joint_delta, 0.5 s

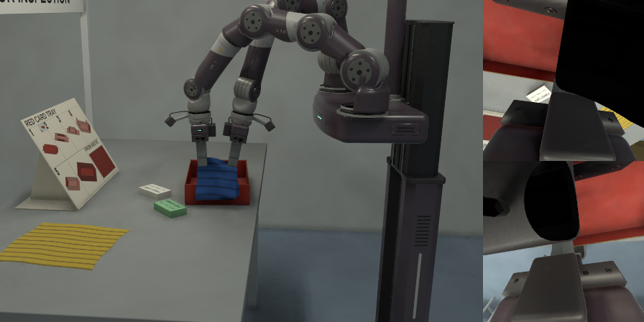R joints -29 19 54 89 -29 11 56, 393 -27 128, 18 0 -98, 1 -100 0, 2. L joints -26 55 14 72 3 41 -154, 485 -27 128, -6 0 -100, -2 100 0, 3. Torso joints 786. Base. Camera 392 1639 580, -1 -97 -26, -100 1 1

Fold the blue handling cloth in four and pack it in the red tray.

R558521682338374457571502 L462631484389503493535502 B500500500
